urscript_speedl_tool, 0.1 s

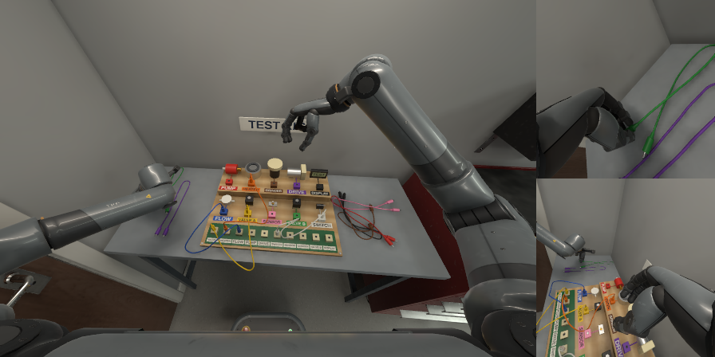R 77 311 413, -24 94 -25, -72 0 70, 36, tips 17 20 124, 26 73 125, 6 73 124, -13 40 67. L -445 595 388, -4 100 -7, 97 2 -26, 7, tips 16 -34 124, 24 -57 125, 6 -56 125, -13 -42 57. Base. Head 0 49. Camera 644, 0 75 66, 100 0 0

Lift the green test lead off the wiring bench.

speedl(in_tool([0.000, 0.000, 0.000, 0.00, 0.00, 0.00]), a=5) # right
rq_move(158) # right
set_thumb([0.000, 0.000, 0.000]) # right
set_index([0.000, 0.000, 0.000]) # right
set_middle([0.000, 0.000, 0.000]) # right
set_ring([0.000, 0.000, 0.000]) # right
speedl(in_tool([0.012, 0.000, -0.100, 0.12, -0.28, 0.37]), a=5) # left
rq_move(255) # left
set_thumb([0.000, 0.000, 0.000]) # left
set_index([0.000, 0.000, 0.000]) # left
set_middle([0.000, 0.000, 0.000]) # left
set_ring([0.000, 0.000, 0.000]) # left
set_base([0.000, 0.000, 0.00])
set_head([0.00, 0.00])
